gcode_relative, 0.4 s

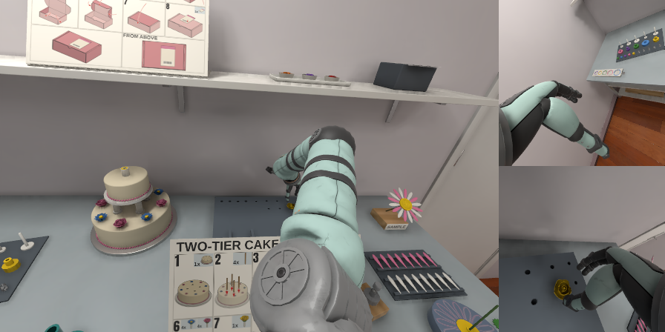R 162 -817 98, 0 1 -100, -46 -89 -1, 47, tips 12 10 104, 20 70 106, 6 69 105. L 408 364 507, 0 0 -100, -100 0 0, 81, tips 13 10 103, 18 -89 104, 3 -90 105. Base. Head -66 27. Camera 76 -85 615, 32 -81 -48, -91 -41 8

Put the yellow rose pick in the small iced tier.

T1 G91 G1 X-2.2 Y1.3 Z-27.7 A-0.4 B-0.2 C0.0 S47.2
